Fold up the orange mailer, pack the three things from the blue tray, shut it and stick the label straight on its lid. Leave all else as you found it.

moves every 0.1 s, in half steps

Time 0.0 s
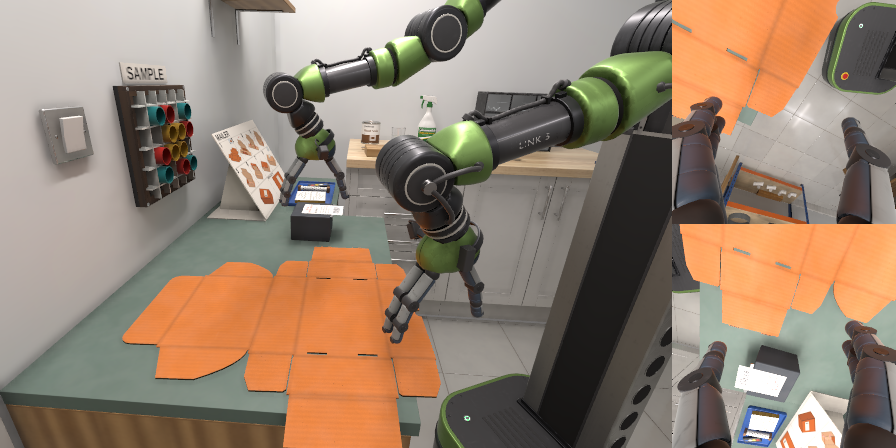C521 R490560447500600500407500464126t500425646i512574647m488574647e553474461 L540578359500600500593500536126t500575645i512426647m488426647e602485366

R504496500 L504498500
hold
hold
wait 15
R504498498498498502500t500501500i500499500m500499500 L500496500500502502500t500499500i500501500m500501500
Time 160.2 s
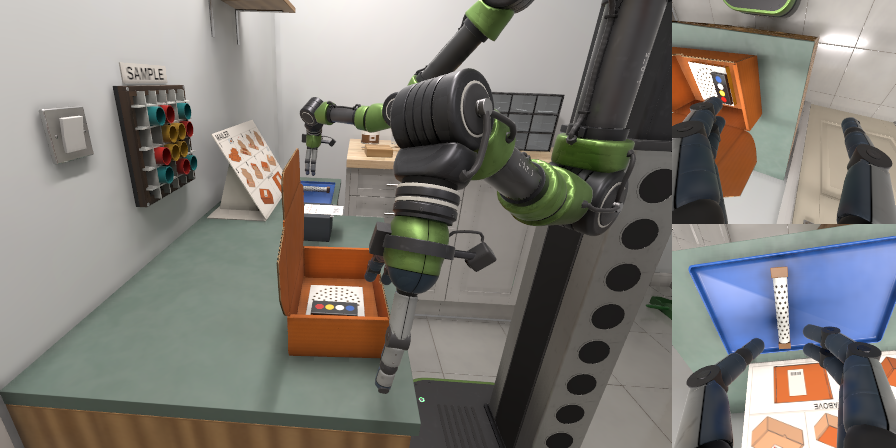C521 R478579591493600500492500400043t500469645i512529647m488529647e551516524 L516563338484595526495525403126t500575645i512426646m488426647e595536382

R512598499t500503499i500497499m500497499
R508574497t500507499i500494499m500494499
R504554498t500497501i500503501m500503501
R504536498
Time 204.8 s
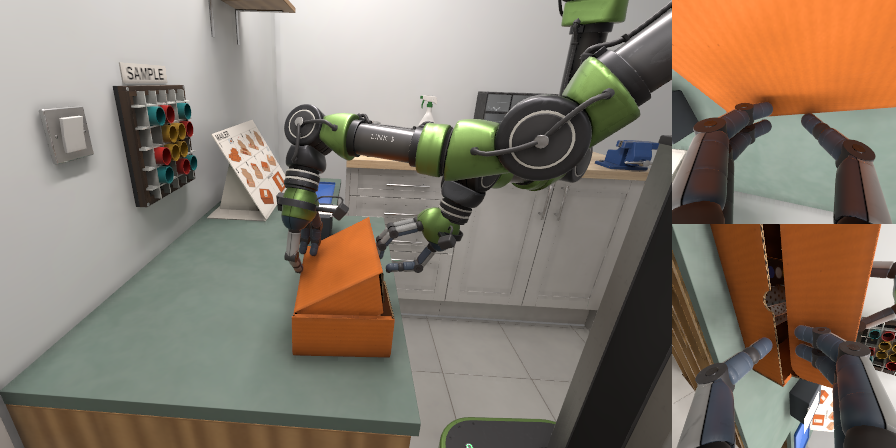C521 R528579408419559499442419499025t500478645i512520647m488520647e633536458 L487577404503597525471524408032t500528647i512480645m488479647e567512370

R506512498m500503500 L514526499468502498500t500493498i500500501m500502499
Ri500503500 Lt500481495i500504501m500507498
Ri500504501m500505501 L512522493488500499500t500471491i500510499m500513496
Ri500505501 Lt500467487i500515497m500516494
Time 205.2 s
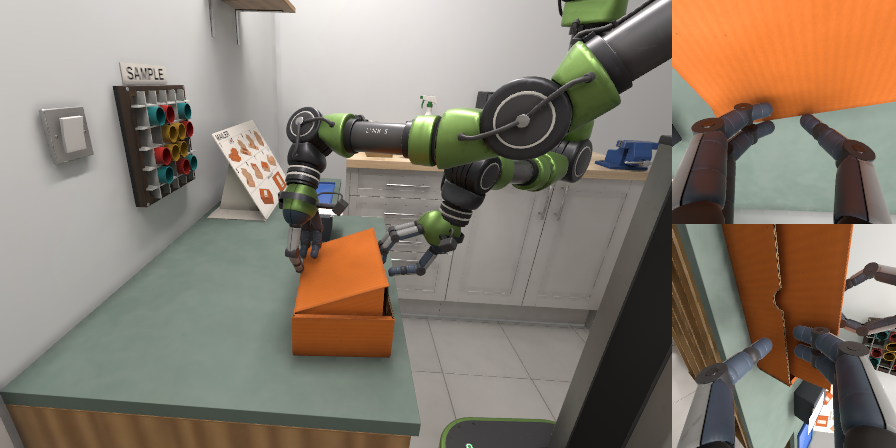C521 R530581408421561499439421499023t500478645i512518646m488518646e633536458 L488578405505599509470510405020t500520644i512480643m488485645e565507374

Ri500506501 L511520491t500481492m500511496
Ri500506501m500506501 Lt500513505i500494505m500489504
R498498498i500506501m500507501 Lt500518508m500485505
Ri500506501 Lt500517507i500485508
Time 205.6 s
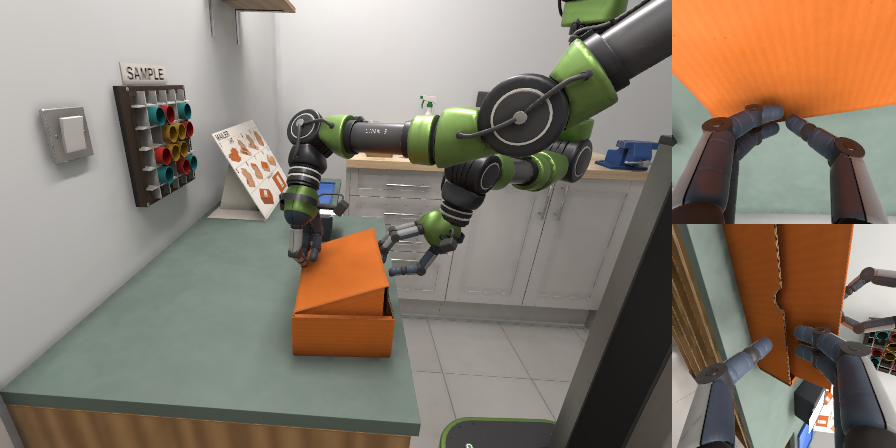C521 R530581408421561499439421499025t500478645i512520646m488520646e633536458 L488579405505600507471508405009t500514643i512491641m488485645e564507375

R502496498500500498500t500495500i500511501m500511501 L508514493502500500500t500509503i500482508
R518478497501502490500t500489500i500519500m500519501 L510516493508500499500t500508503i500479509
R534458494501502480500i500520500m500521501 L510516493516500499500t500507502i500477509
R526436492500502472500i500517500m500518500 L510516493520500501500t500507502i500475509
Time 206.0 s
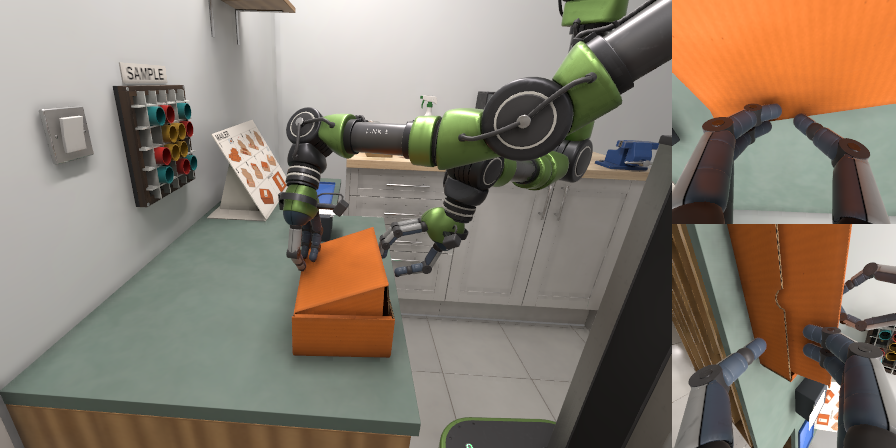C521 R532580408423563499437423499040t500471645i512529646m488529646e633536458 L488578404505599509471510405018t500519645i512489643m488479646e565508373

R503430490500500468500i500506500m500509500 L510516493524500500500i500473508
R473452484500500468500i500495500m500496500 L512514493524500500500t500507501i500472507
R454488479500500472500i500492500m500491500 L512514495524498498500i500471506
R462532479500500478500 L512516497518498499500t500506502i500474505
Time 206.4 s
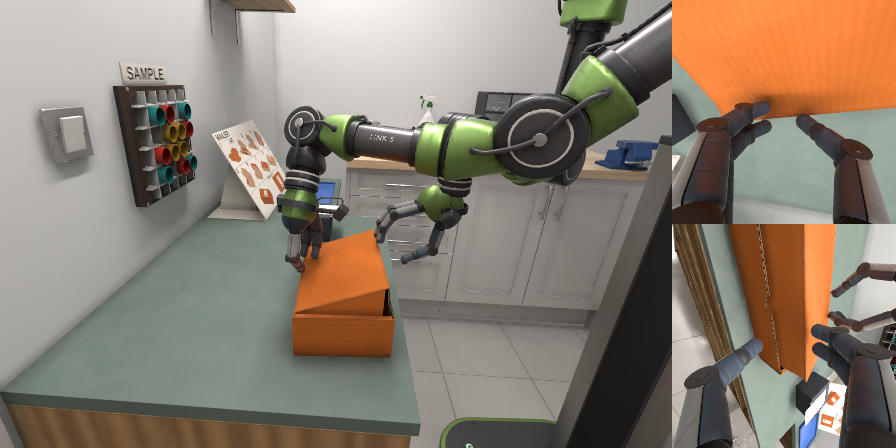C521 R531572405435576499424435500052t500467645i512536646m488537647e624536451 L488578403504597523471523407029t500522645i512473649m488479646e568512369

R481562483501500484500 Lt500505502i500485502
R499568488499500488500 Li500508498
R506560494499500492500i500498500m500498500 Li500518496
R504546498500500494500m500498500 L510516501i500518496
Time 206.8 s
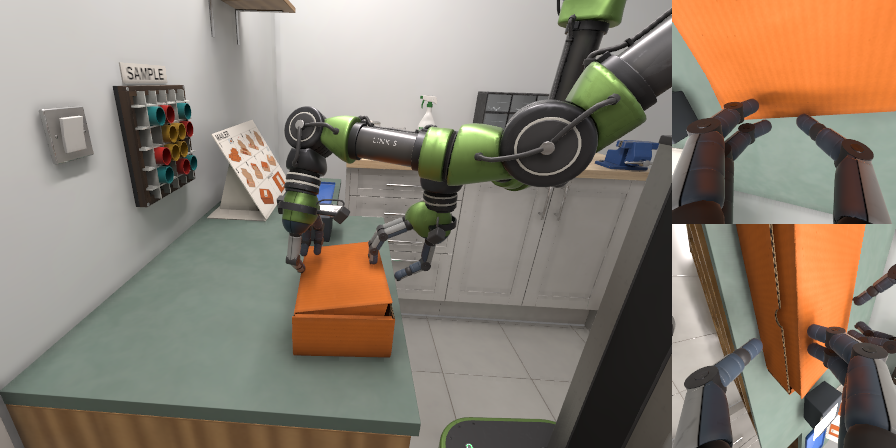C521 R529581403441581500419441500049t500467645i512533646m488534647e620536449 L488578403504596527471527408032t500523645i512468649m488479646e569514367

R504538500i500498500 Lt500504502
R502526500m500497499 Li500505499
hold
Ri500498500
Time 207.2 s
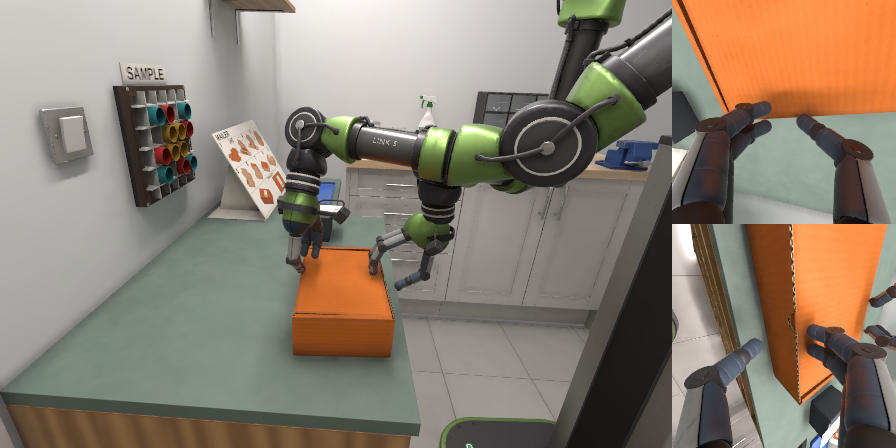C521 R529586403442582500418442499048t500467645i512533646m488533646e620536449 L488578403504596527471527408027t500523645i512478647m488479646e569514367

Rm500498500 Lt500503503
hold
hold
R500456502t500504500i500499500m500499500 L512474495504500498500t500497501i500505500m500504500
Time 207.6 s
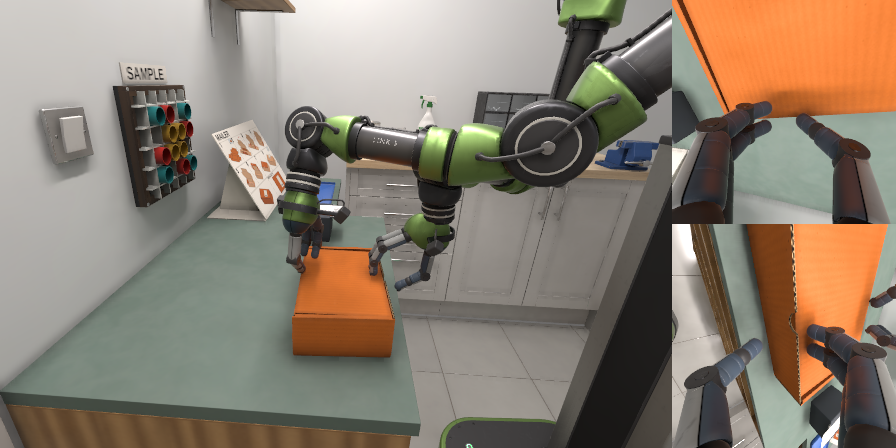C521 R529586403442581500419442500049t500467645i512533647m488533646e620536449 L488578403503596527471526408026t500522646i512479647m488479646e569514367

R499412510500500500500t500511500i500499500m500500501 L515436485506500498500t500494500
R497390540500500506500t500506499i500496499m500496499 L525420452514500501500t500492499i500505500m500504500
R497400576501502512500t500506499i500493499m500493499 L536424417522502502500t500491499i500506500m500504500
R496428611501504518500t500503500i500493500m500493500 L550448388530502504500t500492499i500506500m500504500
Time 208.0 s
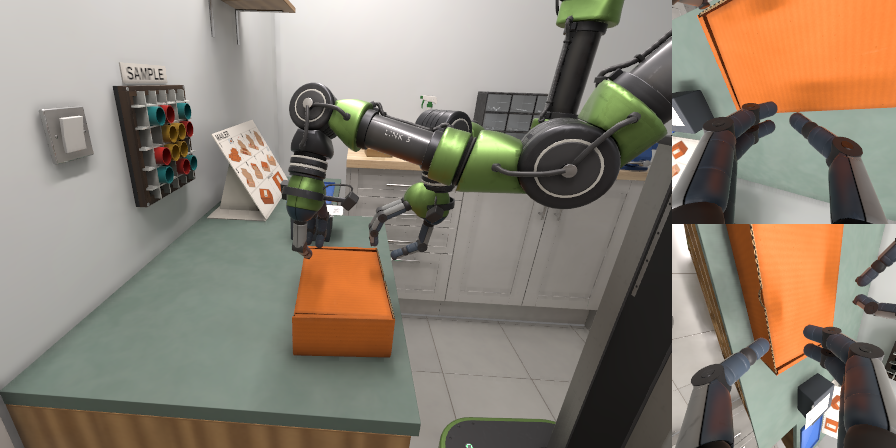C521 R528571410439580500420439500035t500475644i512528646m488528646e621536449 L492567396503594534470533410012t500514646i512485647m488484646e574519362

R493448631502504522500t500502500i500499500m500499500 L555462374532502506500t500494499i500506499m500504500
R490464641502504524500t500511497i500493499m500493499 L557472368534502506500t500494499i500506499m500505500
R488470645502504524500t500501501i500496501m500496501 L557476366534502506500t500495500i500505500m500505500
R489476647502504524500 L557476366534502506500i500504500m500505500
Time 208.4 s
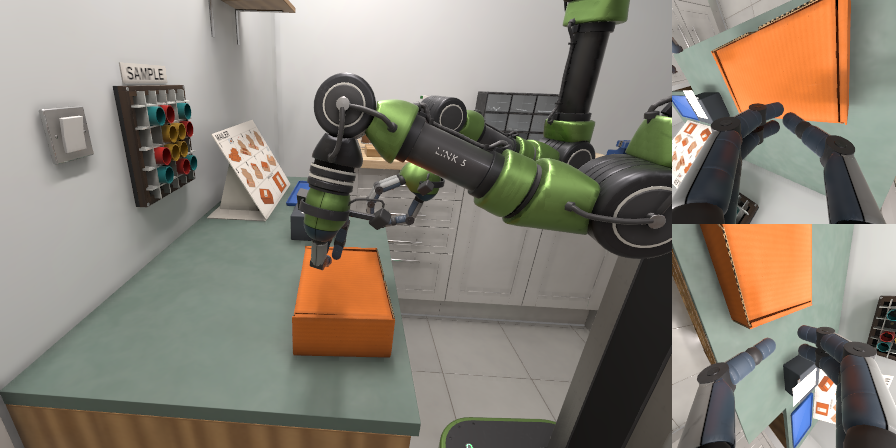C521 R525564432430572500428430501025t500481644i512523646m488523646e631536453 L500562375501586551468548418000t500507645i512492647m488489646e586528349

R491480649504504524500t500498501i500500501m500500501 L553478374532502506500i500504500m500505500
R491494651504504526500t500498501i500498500m500498500 L540484409524502504500i500504500m500505500
R491508651504506526500 L524490448m500505500
R491524649504506526500 Lt500494497i500504498m500503498
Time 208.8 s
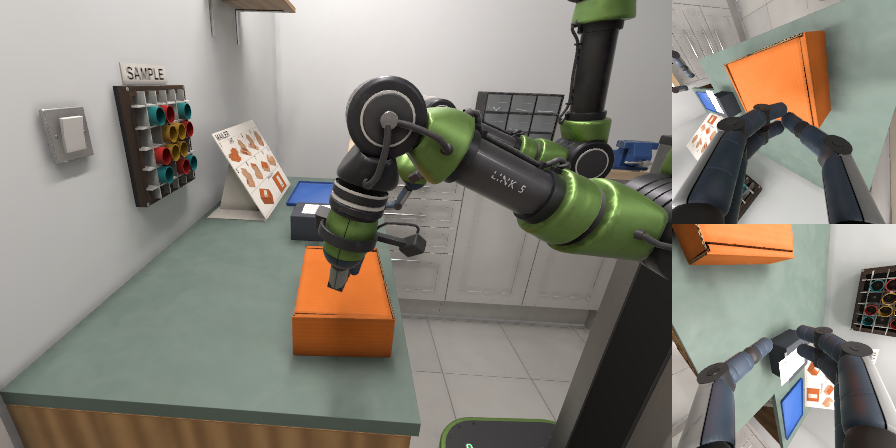C521 R523563455422562502438422502026t500478646i512521647m488521647e639535451 L506560362499579562466558426000t500506646i512495647m488494647e595532341

R489536649502506524500 Lt500487494i500509496m500508496
R489542647502506524500 L502500500t500482490i500514493m500512493
R486548643502504526500 Lt500486492i500511494m500510495
R479568622504504528500 Lt500494497i500506497m500505498
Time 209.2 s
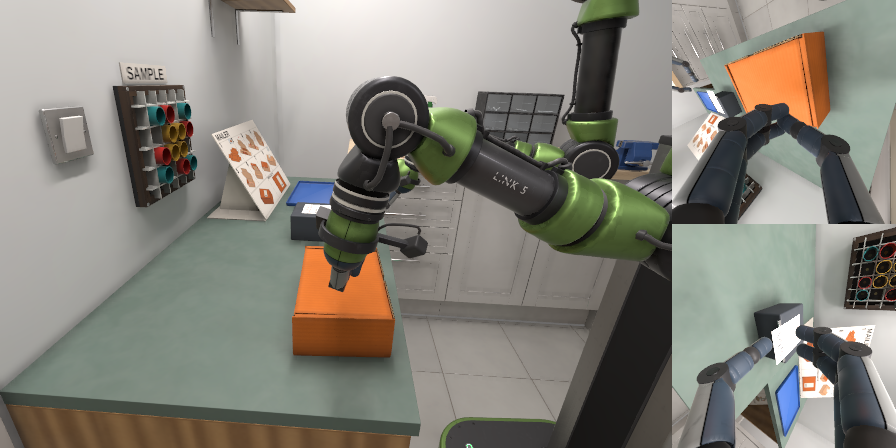C521 R520570478414551503449414503026t500478646i512521647m488521647e640535446 L506560362499579562466558426000t500501643i512497645m488496645e595532341

R473586596504504530500 Lt500501501i500501500m500499501
R476572560504504524500 Li500499500
R486544531
Lt500500499
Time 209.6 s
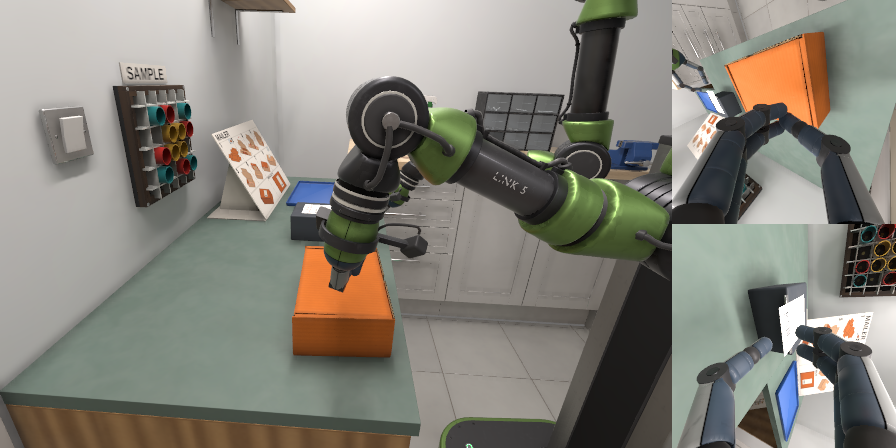C521 R516579488409541505459409502026t500478646i512521647m488521647e636535445 L506560362499579562466558426000t500503645i512495646m488494646e595532341

Li500501500
Lt500499499
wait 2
Li500502499
R500500500
hold
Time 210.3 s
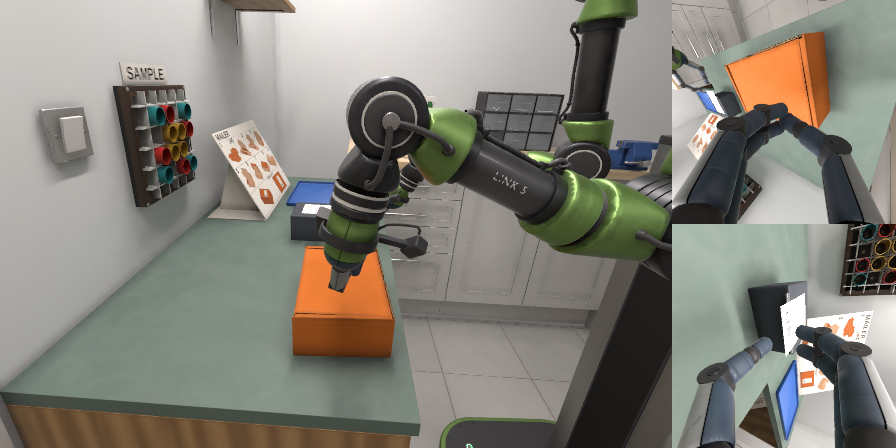C521 R516580488409541506460409502026t500478646i512521647m488521647e636535445 L506560362499579562466558426000t500504644i512495646m488495646e595532341

R500500500
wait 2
R484508503
R469516508500498500500
R459518509
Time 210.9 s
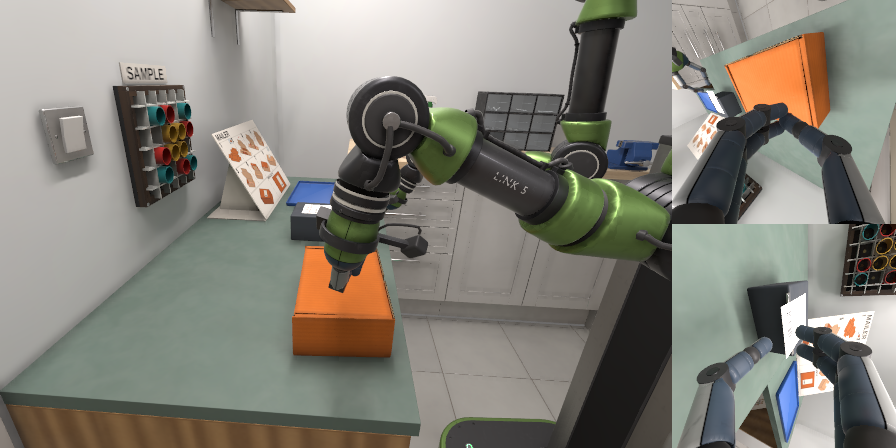C521 R514581488409540506460409502026t500478646i512521647m488521647e634536446 L506560362499579562466558426000t500504644i512495646m488495646e595532341

R460512507
R466506502
R474502502
R484500501
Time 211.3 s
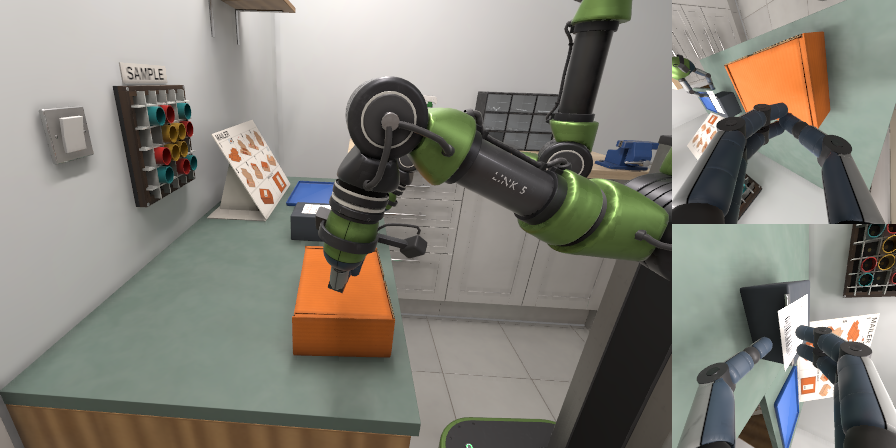C521 R508583489409541505459409502026t500478646i512521647m488521647e629536449 L506560362499579562466558426000t500504644i512495646m488495646e595532341

R492498501
hold
hold
hold
Rt500505500i500496500m500495500
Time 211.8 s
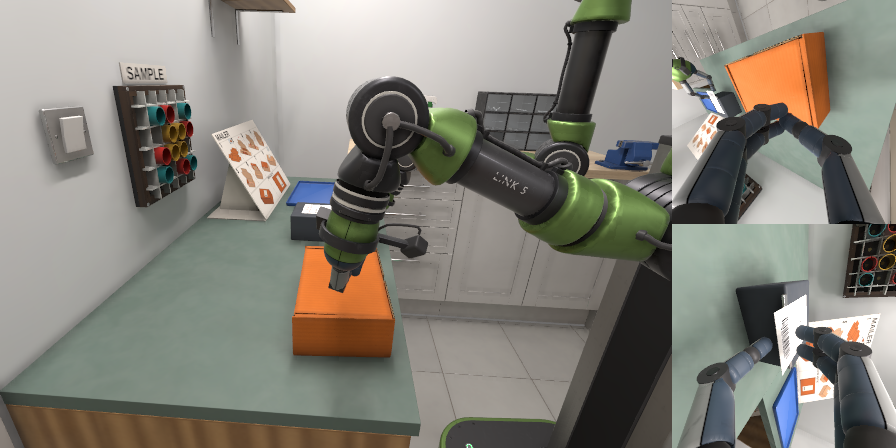C521 R507583489409541505459409502026t500478646i512521647m488521647e628536449 L506560362499579562466558426000t500504644i512495646m488495646e595532341

Rt500506500i500495500
Rt500506500i500495500m500495500
Rt500506500i500495500m500494500
Rt500506500i500495500m500495500
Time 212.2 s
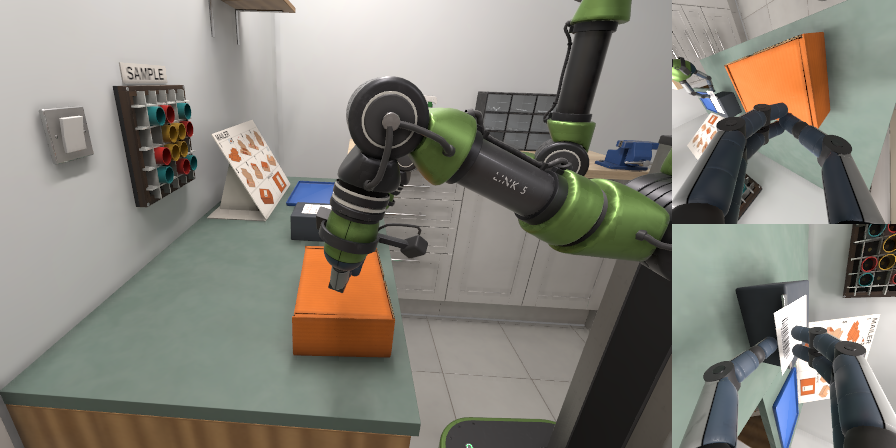C521 R507583489409541505459409502015t500484646i512516647m488516647e628536449 L506560362499579562466558426000t500504644i512495646m488495646e595532341

Ri500495500m500494500
Rt500502499i500499499m500498499
Rt500505498i500496499m500496499
Rt500501500i500498500m500499500
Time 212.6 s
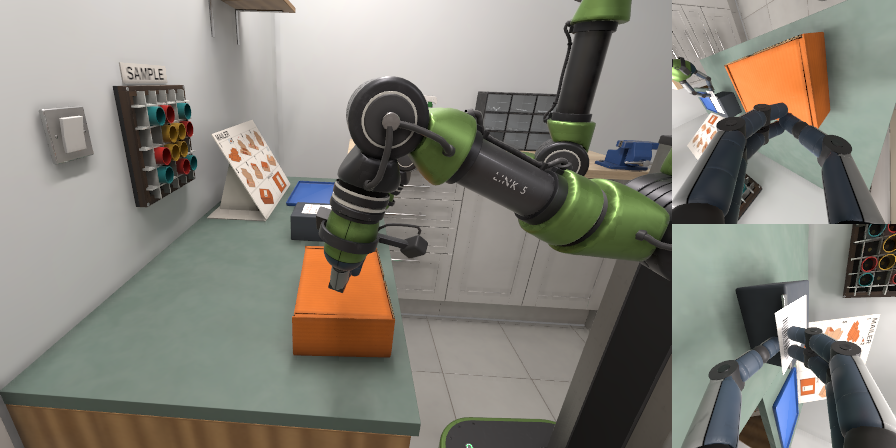C521 R507583489409541505459409502005t500490645i512512646m488510646e628536449 L506560362499579562466558426000t500504644i512495646m488495646e595532341

hold
Ri500501500
Rt500499500i500499500
hold
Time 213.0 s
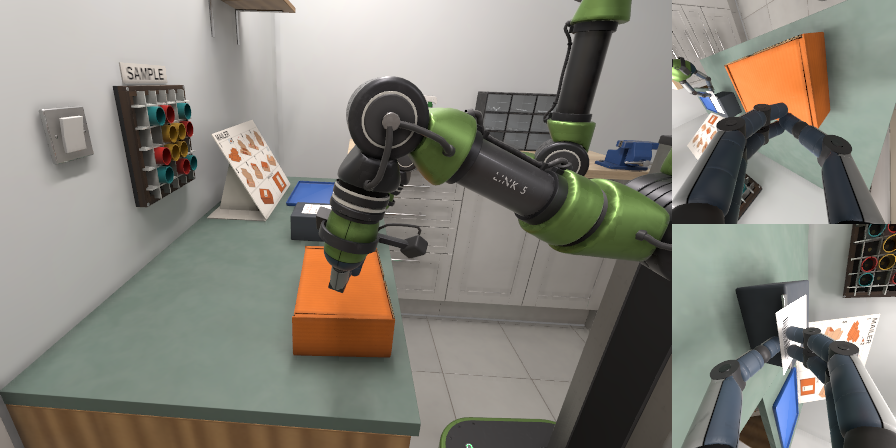C521 R507583489409541505459409502004t500490646i512510646m488510647e628536449 L506560362499579562466558426000t500504644i512495646m488495646e595532341

hold
R506472500
R512444499
R520422499
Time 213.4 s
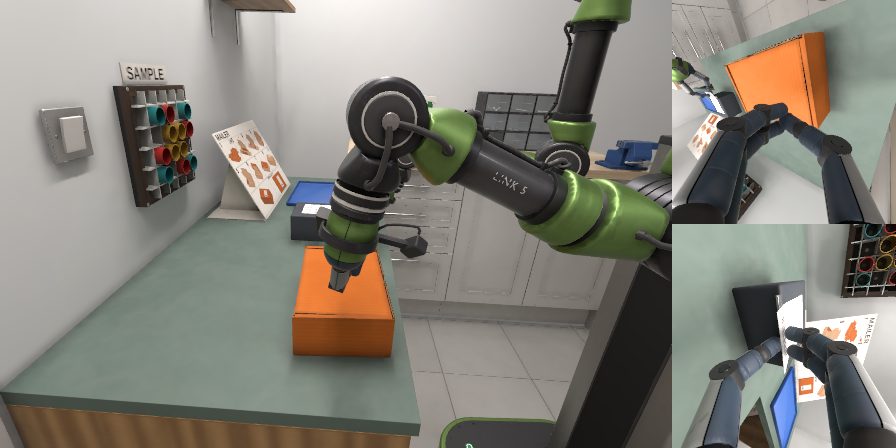C521 R507580489409541505459409502003t500489645i512509646m488510647e629536449 L506560362499579562466558426000t500504644i512495646m488495646e595532341

R528414498
R532412498
R532416498
R526438498
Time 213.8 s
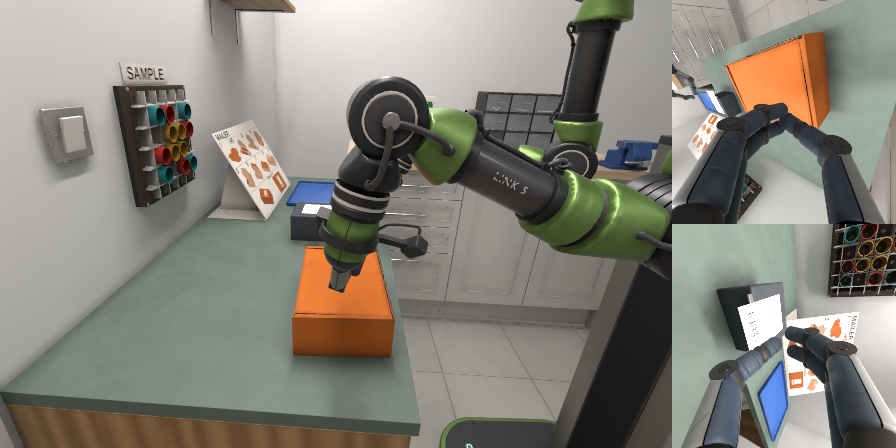C521 R511567489409541505459409502003t500489645i512509646m488510647e632536447 L506560362499579562466558426000t500504644i512495646m488495646e595532341

hold
hold
hold
hold
hold
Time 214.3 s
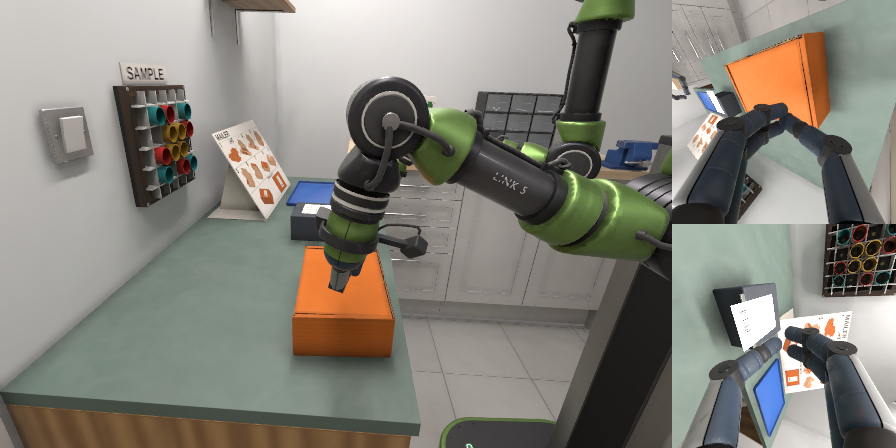C521 R513562489409541505459409502003t500489645i512509646m488510647e633536447 L506560362499579562466558426000t500504644i512495646m488495646e595532341

hold
hold
R502496500
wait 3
R508520499t500495500i500505500m500504500
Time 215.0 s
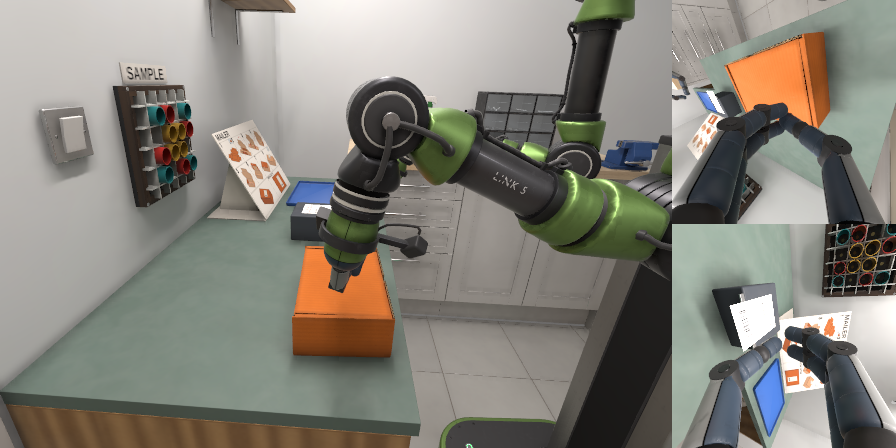C521 R513562489409541505459409502003t500489645i512509646m488510647e633536447 L506560362499579562466558426000t500504644i512495646m488495646e595532341

R514542499t500491500i500510500m500509500
R518560499
R518566499
R510568499
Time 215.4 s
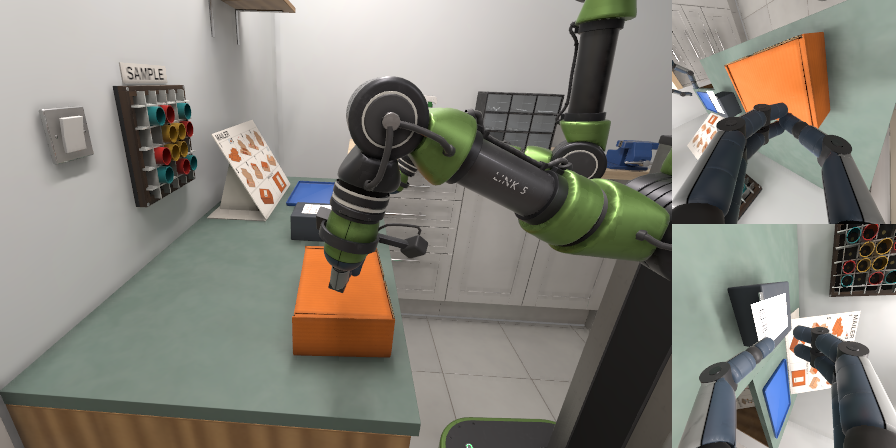C521 R515571489409541505460409502021t500481645i512519646m488518647e635536445 L506560362499579562466558426000t500504644i512495646m488495646e595532341

R500568500t500499500
R484562501
R470554502
R464536503
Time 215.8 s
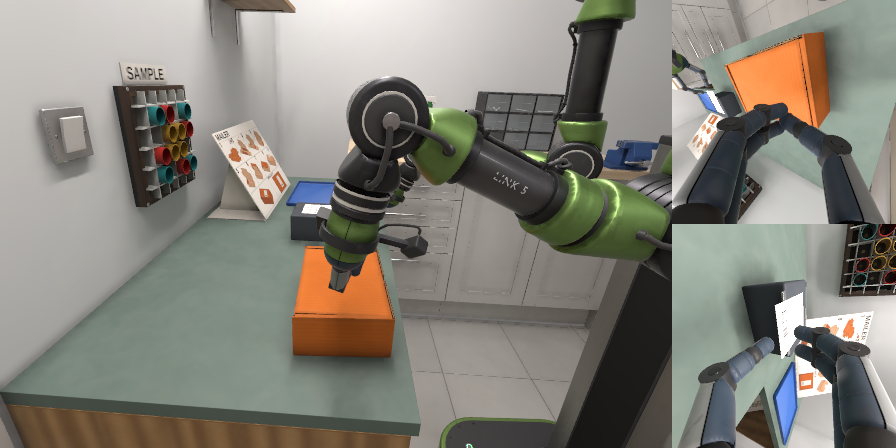C521 R513580489409540505460408502022t500480645i512519646m488519647e633536446 L506560362499579562466558426000t500504644i512495646m488495646e595532341

R464522503
R468508500
R474504500
R482500501
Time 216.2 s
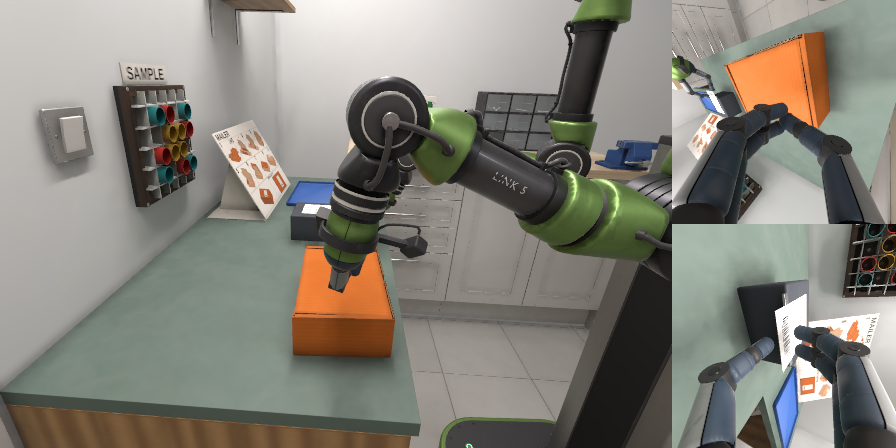C521 R507583489409540505460409502022t500480645i512519646m488519647e629536449 L506560362499579562466558426000t500504644i512495646m488495646e595532341

hold
R498498500
hold
hold
Rt500502501i500498501m500498501
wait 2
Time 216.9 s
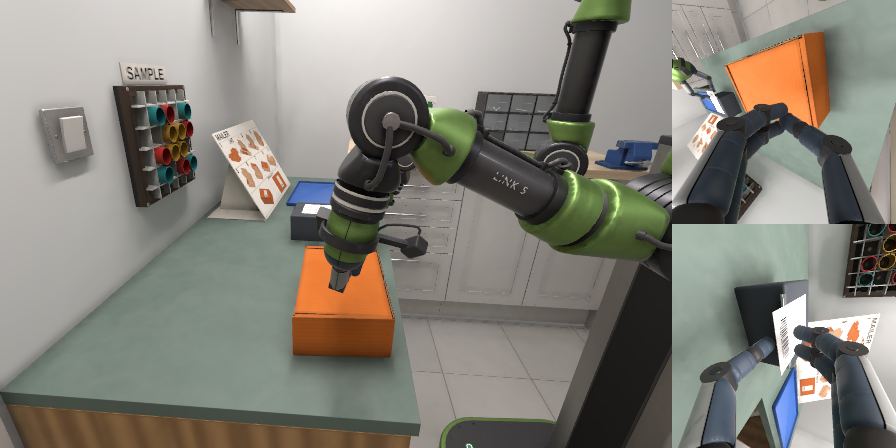C521 R506583489409541505459409502019t500482646i512518647m488518648e628536449 L506560362499579562466558426000t500504644i512495646m488495646e595532341

Rt500502501i500498501m500498501
Rt500503500m500498500
Rt500503500i500498500m500497500
Rt500504500i500497500m500497500
Rt500504500i500497500m500497500
Rt500504499m500497499
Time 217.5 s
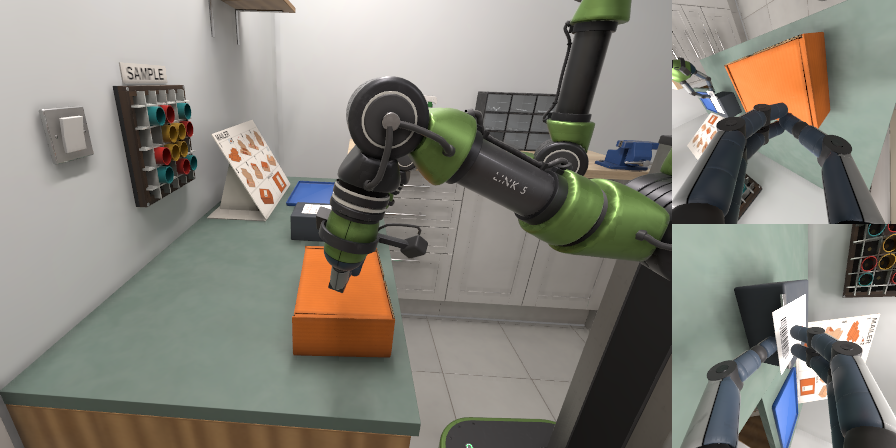C521 R506583489409541505459409502011t500486647i512515648m488514648e628536449 L506560362499579562466558426000t500504644i512495646m488495646e595532341

Rt500505499i500497499m500496499
Ri500496499m500496499
hold
Ri500497500m500497500
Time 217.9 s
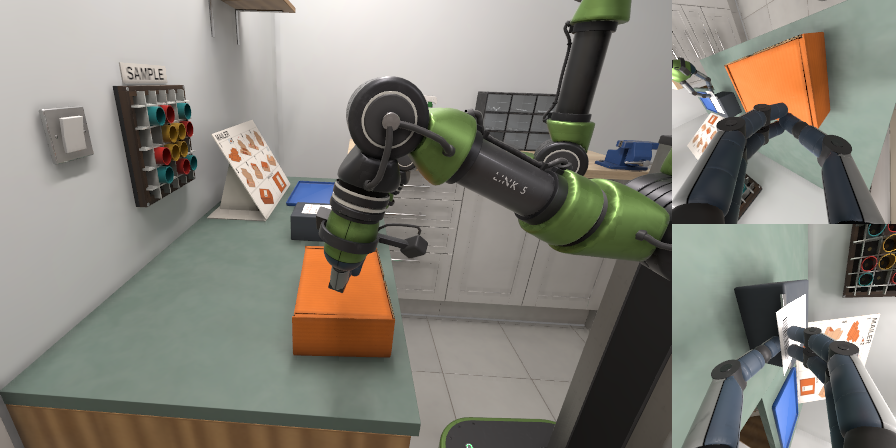C521 R506583489409541505459409502003t500491646i512511647m488510647e628536449 L506560362499579562466558426000t500504644i512495646m488495646e595532341

Ri500497500m500498500
hold
R502494500i500498499m500499499
R502488500m500498499
